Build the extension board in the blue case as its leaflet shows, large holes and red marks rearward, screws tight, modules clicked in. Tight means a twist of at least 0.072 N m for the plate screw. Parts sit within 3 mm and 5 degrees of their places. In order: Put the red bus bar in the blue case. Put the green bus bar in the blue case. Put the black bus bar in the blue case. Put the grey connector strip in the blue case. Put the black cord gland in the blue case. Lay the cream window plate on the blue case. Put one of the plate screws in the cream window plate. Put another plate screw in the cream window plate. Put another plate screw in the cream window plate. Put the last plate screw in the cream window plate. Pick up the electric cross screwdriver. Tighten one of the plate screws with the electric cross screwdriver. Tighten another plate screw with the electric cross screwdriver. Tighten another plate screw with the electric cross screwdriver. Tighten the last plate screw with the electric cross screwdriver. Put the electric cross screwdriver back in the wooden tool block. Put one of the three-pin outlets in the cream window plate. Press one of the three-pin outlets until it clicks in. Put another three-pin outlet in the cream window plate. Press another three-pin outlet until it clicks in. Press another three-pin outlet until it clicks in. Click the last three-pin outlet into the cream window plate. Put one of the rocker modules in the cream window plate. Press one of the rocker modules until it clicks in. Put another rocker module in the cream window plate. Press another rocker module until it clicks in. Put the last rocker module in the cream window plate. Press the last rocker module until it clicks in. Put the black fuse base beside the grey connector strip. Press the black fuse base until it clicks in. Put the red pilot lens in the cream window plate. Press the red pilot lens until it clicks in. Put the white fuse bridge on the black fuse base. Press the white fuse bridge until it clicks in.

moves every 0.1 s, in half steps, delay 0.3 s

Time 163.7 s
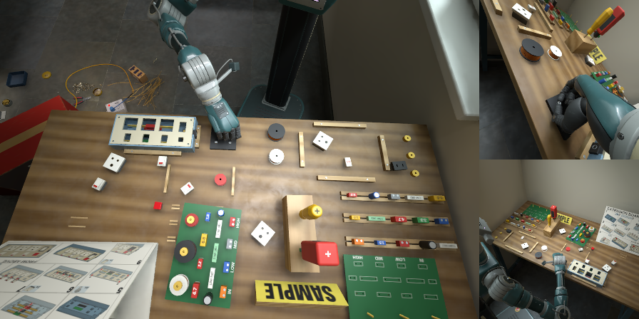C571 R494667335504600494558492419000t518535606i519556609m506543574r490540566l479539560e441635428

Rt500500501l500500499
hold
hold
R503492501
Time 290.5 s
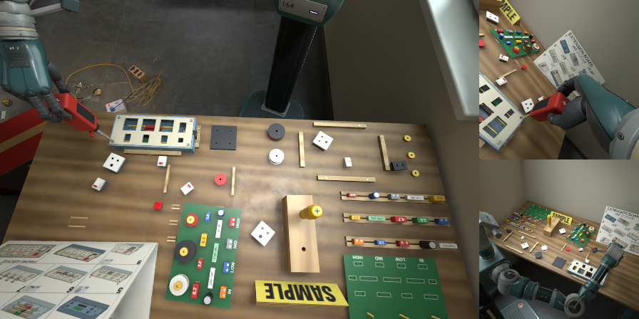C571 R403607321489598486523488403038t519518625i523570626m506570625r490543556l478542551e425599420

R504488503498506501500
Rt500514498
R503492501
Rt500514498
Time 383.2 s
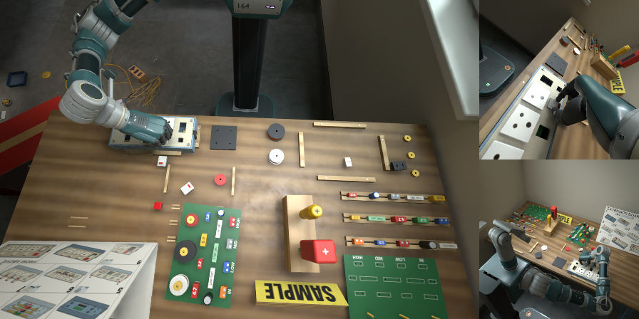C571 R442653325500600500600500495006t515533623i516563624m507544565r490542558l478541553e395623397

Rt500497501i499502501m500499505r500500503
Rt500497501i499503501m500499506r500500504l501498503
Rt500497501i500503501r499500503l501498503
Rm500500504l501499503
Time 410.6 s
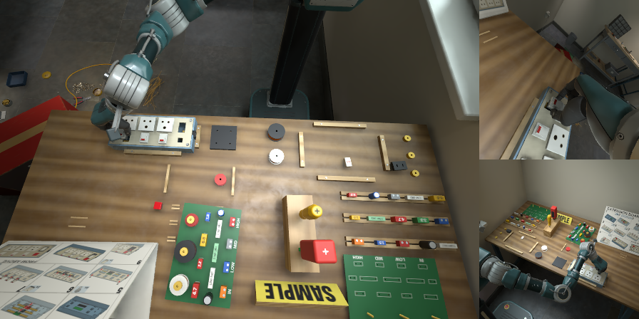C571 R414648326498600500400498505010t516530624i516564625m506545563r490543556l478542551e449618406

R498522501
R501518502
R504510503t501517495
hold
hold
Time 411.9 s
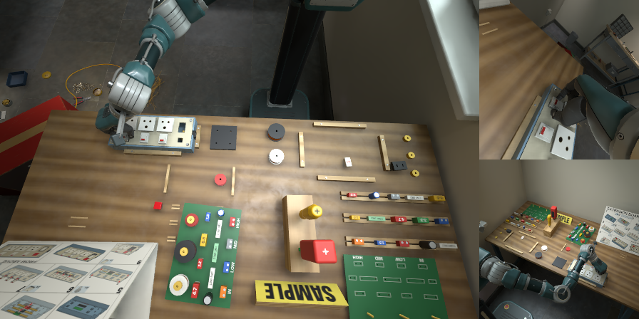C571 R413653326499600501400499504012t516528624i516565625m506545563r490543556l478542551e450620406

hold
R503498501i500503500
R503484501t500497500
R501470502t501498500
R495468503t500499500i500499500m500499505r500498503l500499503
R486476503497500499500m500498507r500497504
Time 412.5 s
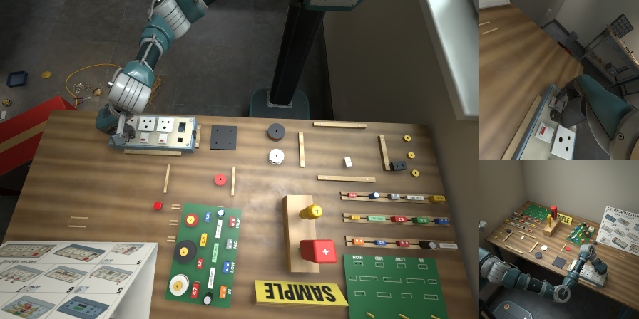C571 R413653326499600502400499504017t516525624i516569625m506545562r490543556l478542551e450620406

R477490503t499501500m500499508r500498507l501498506
R475500504i499500500m500500506l500499503
R484514504499500498500m500500505r500500504l500500503
R497524504m500500502l500500502
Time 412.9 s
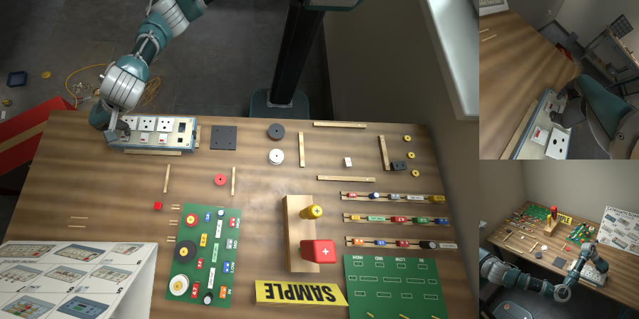C571 R410648326500600500400500504017t516524624i516569625m507543569r490540560l478540554e449618406

R505534504m500500502r500500502
R505540506r500500502
R503542505l501500501
Rt497500501
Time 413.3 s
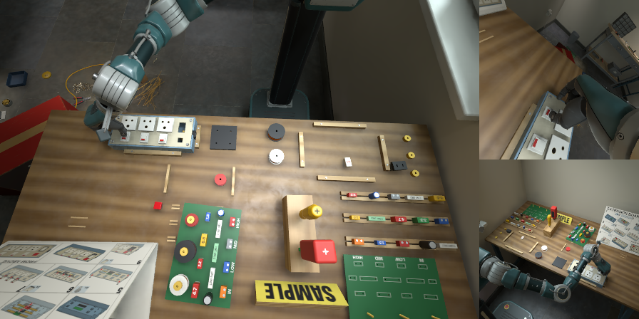C571 R408650326500600499400501504017t517525624i515569625m507543573r490540564l478540558e449618406

Rt496500502
Rt496499502l500499501
hold
Rt495499501
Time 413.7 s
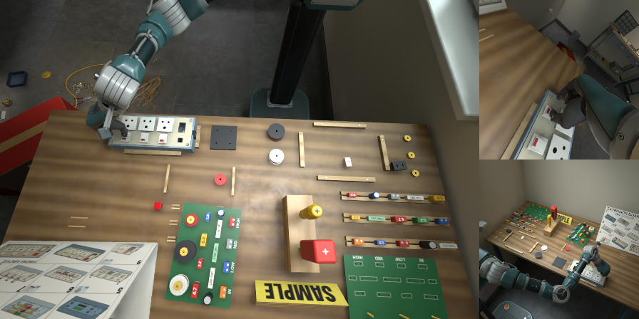C571 R408651326502600498400502504016t517526624i515569625m507543574r490540566l479540559e449619407

R504532503
R504518503
R505506502
R512498501t494499500
R521494501t495499500
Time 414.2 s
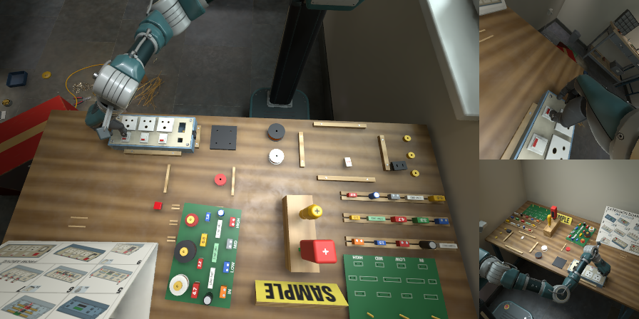C571 R408651326502600498400502504016t516525625i515569625m507543574r490540566l478539559e449619406

R530496501502502504500t496498500
R533498499t501499500e502500495
R524512499t503500499
R510520502t504500499
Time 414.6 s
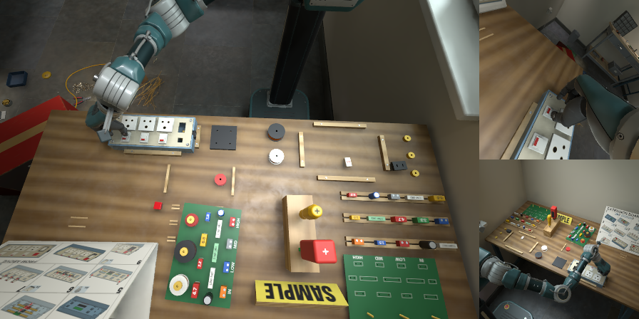C571 R410651326501600500400501504017t511525625i515569625m507543574r490540566l478539559e450619406

R502518504
R501506502t501500500
Ri500501500
Rt500502500i500498500
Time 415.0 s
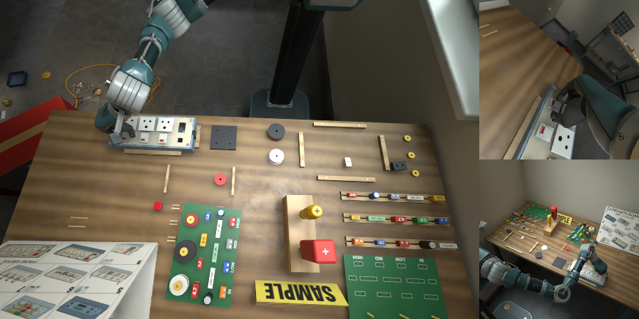C571 R413653326500600500400500505017t514524624i515569625m507543574r490540566l478539559e450620406

Rt500504500i500495500
Rt500504500i500496500
Rt500504500i500495500
Rt500504500i501494500
Rt500499500
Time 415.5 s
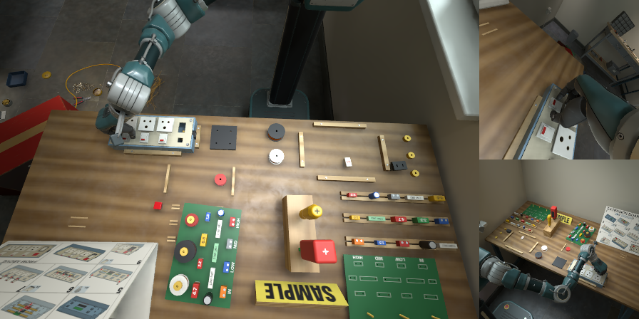C571 R413653325500600500400500505014t515527624i515567625m507543574r490540566l478539559e450620406

R504502503502500499500t500502500i500496499
Rt501506498i501493497m500500499r500500499l501500499
Rt501512497i502489496m500500497r500500497l501500497
hold
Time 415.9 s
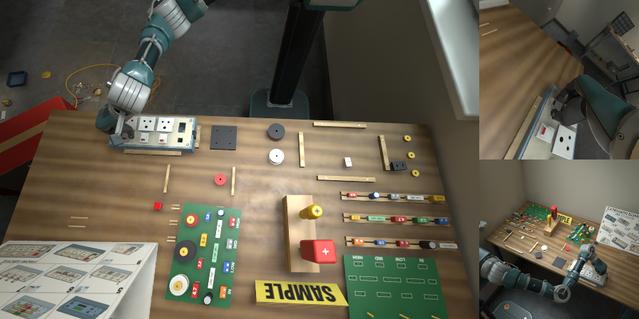C571 R413653326500600500400500505012t515528624i515565626m507543574r490540566l478539559e450620406

Ri502489497m500500497r500500497
Rm500500497r500500497l501501497
Rm500500497
Rm500500497r500500497
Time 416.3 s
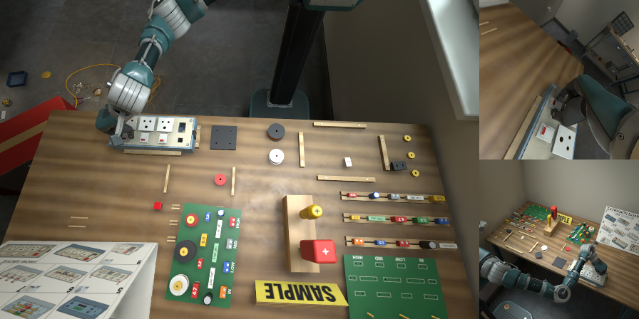C571 R413654326500600501400500505010t515530624i516565625m507544571r490540563l479539557e450620406

Rm500500497r500501497l500500498
R503500501
R503494501m500500497r500501497l500500498
R503490501
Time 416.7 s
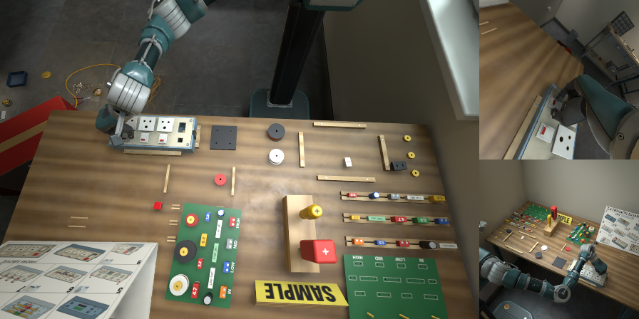C571 R413654326500600501400500505010t515530624i516565625m507544567r490540560l479540554e450620406

R503490501
Ri501489497m500501498r500501499l500501499
R504498503t500503499i500496499
Rt500503499i500494499m500501500l500501500
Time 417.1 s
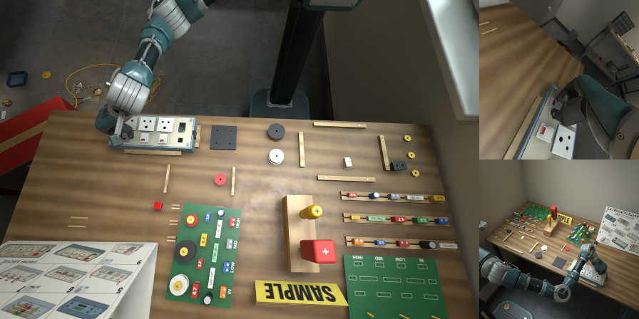C571 R413652325500600501400500505002t515535623i516560624m507544564r490541557l479540552e450619406

Rt501504499i501493498r499501500
Rt501505499l500501500
Ri501493498m500500499r500501499
Rr500501499
hold
Rt500500499i500497499m500500502r500499502l500499501
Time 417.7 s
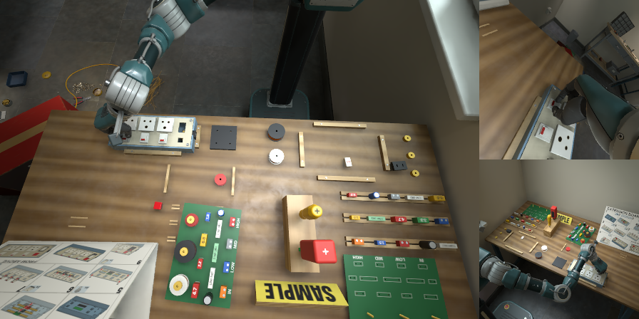C571 R413652325500600501400500505001t515536623i516560625m507545563r490543556l478542551e450619406

Rt500493501i500504500m499499504r500498506l500499502
Rt500489502i499509501m499499509r500498508l501498507
Rt500489502i499510501m500499506
Ri499510501r500499505
Ri500503500m500500502r500500502l500499502
Rt500499500i500499500m500500502
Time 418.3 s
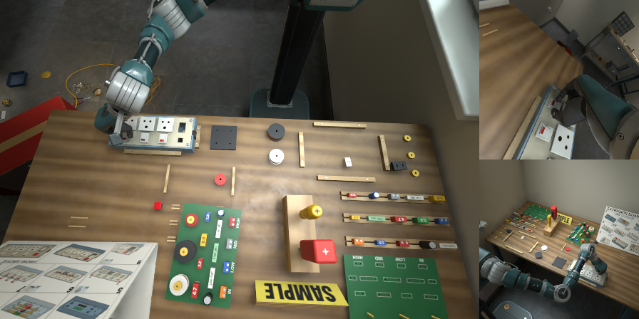C571 R413652326500600501400500505014t515527624i515567625m506543570r490541564l479540557e450619406

Ri500498500r500500501l500500501
Rm500500502
Rm500500502
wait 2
R505480502
R512466501500496500500
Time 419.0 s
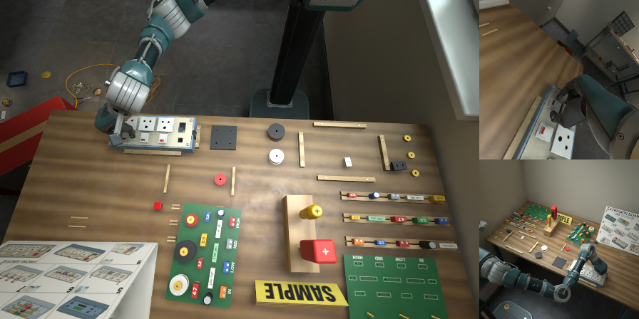C571 R413652325500600501400500505018t515524624i515569625m507543574r490540566l478539559e450619406

R531464495500484500500
R556476491500472500500t500497500i500503500
R585484486500458500500
R604486480498448501500
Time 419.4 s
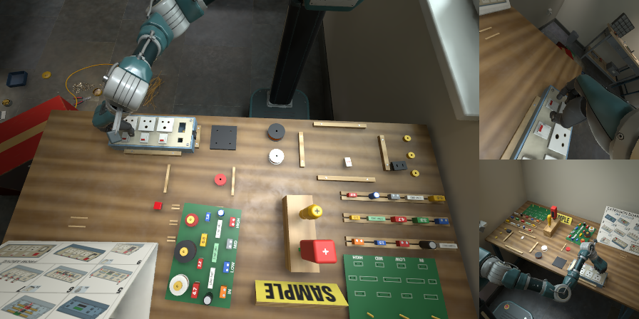C571 R416647325500600501400500500018t515524624i515569625m507543574r490540566l478539559e449618406

R617486478498440501500e495500516
R623486477499438498500e497500508
R625486476499436498500e502504499
R626486474499436498500e506510490
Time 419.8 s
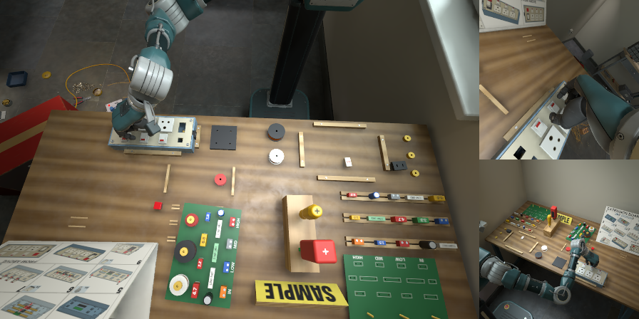C571 R439644320499600501408499460022t515521624i515572625m507543574r490540566l478539559e448618409

R627488475499438498500e511512481
R627488475499440498500
R626490478499442498500
R627492480499446498500
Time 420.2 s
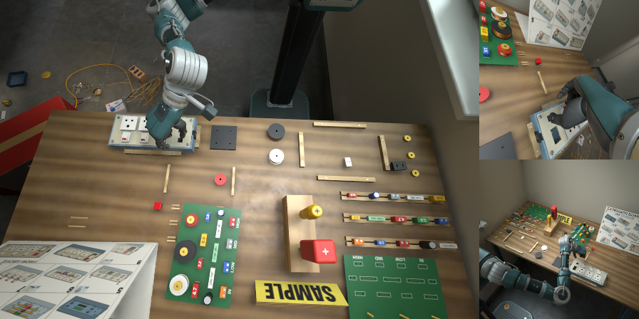C571 R462642316500600501431500428022t515521624i515572625m507543574r490540566l478539559e450620407

R628494482499452498500
R626496483500458500500
R625498485500466500500
R627500489499470498500
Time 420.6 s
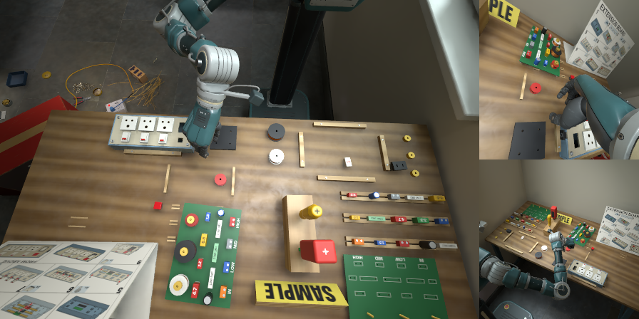C571 R488641311500600500464500407022t515521624i515572625m507543574r490540566l478539559e455625398

R628502491499476498500
R629506492500480500500
R629508492498486501500
R627510493500490500500
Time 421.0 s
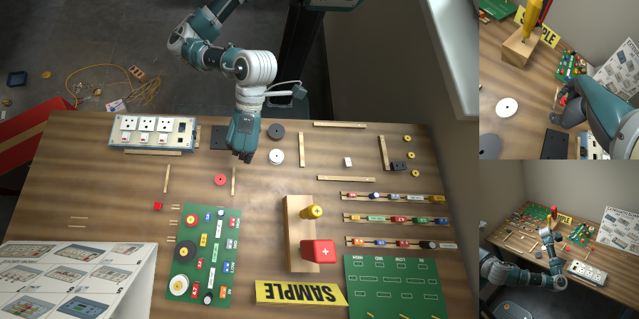C571 R514641308500600501485501401022t515521624i515572625m507543574r490540566l478539559e466630385

R626510496500494500500
R627510498499494498500e584510448
R627510498499494498500e584506453
R626510496500494500500e588504457
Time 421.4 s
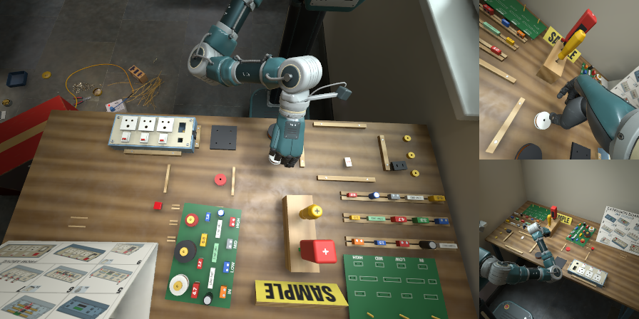C571 R540643306500600501493501400022t515521624i515572625m507543574r490540566l478539559e483635373

R626512496500494500500e593502461
R627512498500494500500e585486461
R627510498497494499500e570458453
R626510496497494499500e574454455
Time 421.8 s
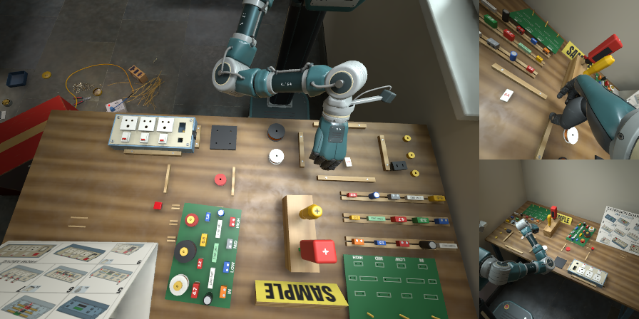C571 R566646305500600501498501400022t515521624i515572625m507543574r490540566l478539559e501635363

R626510496e590472470
R627512498500494500500e601480482
R628510500500494500500e592456478
R621510499499494498500e580430472
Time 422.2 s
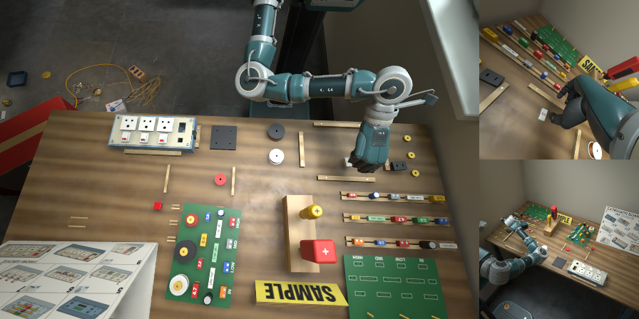C571 R596649304500600500501500400022t515521624i515572625m507543574r490540566l478539559e519628355

R603508499499494498500e569426476
R580510499e558440486
R551518499e538462494
R525524501499498498500e518476495
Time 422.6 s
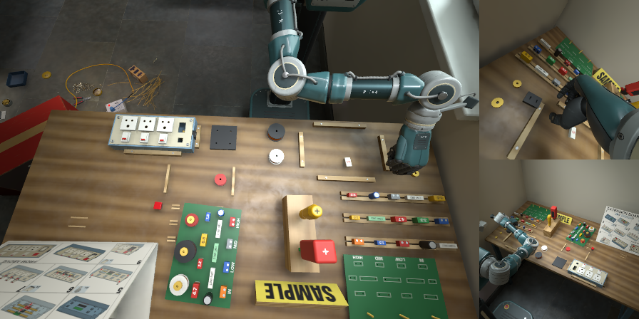C571 R617651303499600500505500400022t515521624i515572625m507543574r490540566l478539559e537616350

R507518501
hold
hold
hold
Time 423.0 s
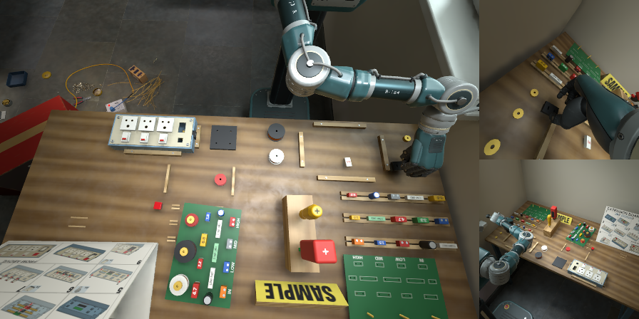C571 R625655303500600500507500400022t515521624i515572625m507543574r490540566l478539559e542610349

hold
hold
hold
R498500501
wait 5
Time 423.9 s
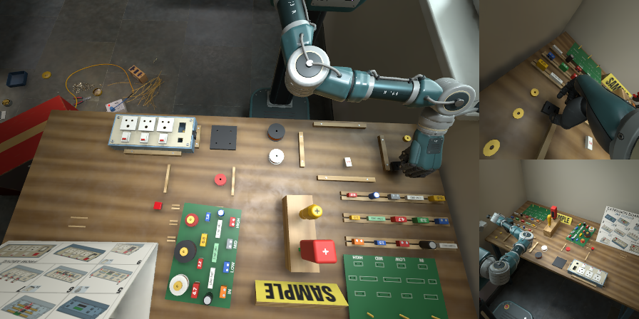C571 R624655303500600500507500400022t515521624i515572625m507543574r490540566l478539559e542610349

hold
R498508510e497498499
R497518515e492496497
R497524513e498494496
R498526505
R501518502
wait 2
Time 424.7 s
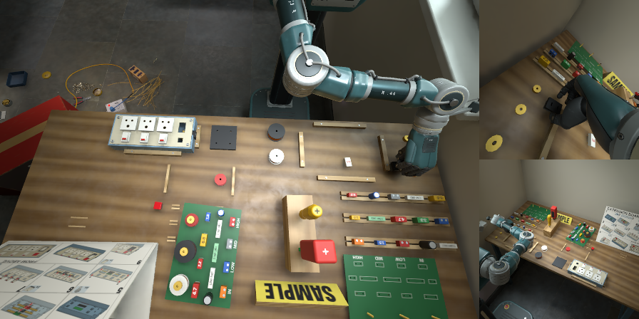C571 R624660304500600500507500400022t515521624i515572625m507543574r490540566l478539559e541610348

R499498503t500504500i500497500
Rt500506500i500495500
Rt500506500
Rt500505500i500495500
